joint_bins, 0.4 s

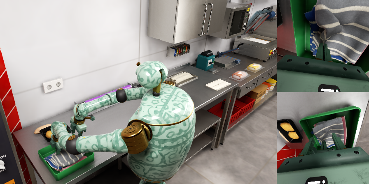R joints 72 2 -81 72 87 -102 34, 514 43 156, 27 3 -96, -88 41 -23, 60. L joints 70 12 -87 49 -135 77 85, 599 131 58, 21 -1 -98, -89 41 -20, 2. Torso joints 522. Base. Camera -271 948 1105, 33 -81 -48, -92 -39 3

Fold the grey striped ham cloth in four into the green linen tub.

128 128 128 128 128 128 128 138 133 139 127 147 127 136 132 2 128 128 128 128
